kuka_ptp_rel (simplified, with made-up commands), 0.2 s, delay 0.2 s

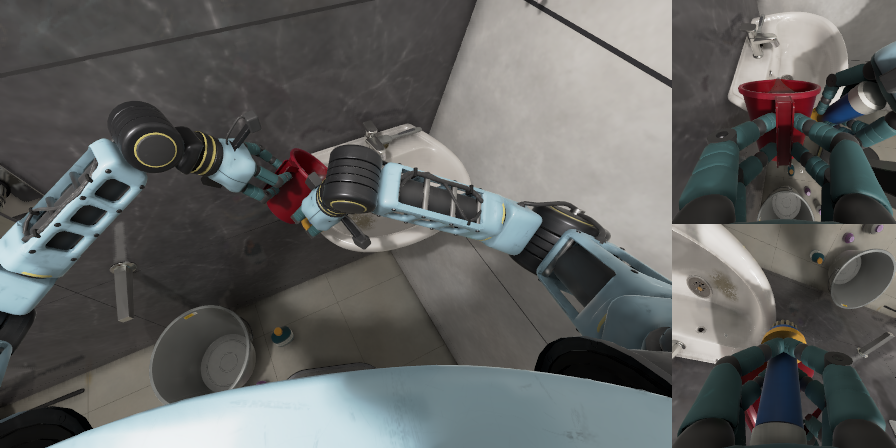R joints 47 27 -65 122 38 -93 -50, 423 -7 1032, 37 21 -90, -59 81 -5, 0, tips 19 -5 128, 19 5 129, -19 12 129, -19 -15 130. L joints 40 43 -43 118 68 -72 78, 480 63 1090, 29 -58 -77, -91 -40 -4, 10, tips 18 14 131, 19 -13 130, -19 -13 130, -19 14 131. Torso joints 821. Base. Camera 122 -7 1505, 51 -6 -86, -12 -99 0

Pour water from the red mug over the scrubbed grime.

R: PTP_REL {A1 -0.89, A2 1.42, A3 -0.27, A4 2.62, A5 -0.44, A6 -0.49, A7 1.00}
R: GRIP(0.2)
L: PTP_REL {A1 0.91, A2 -1.21, A3 -1.30, A4 1.50, A5 -1.73, A6 -2.31, A7 3.25}
L: GRIP(0.0)
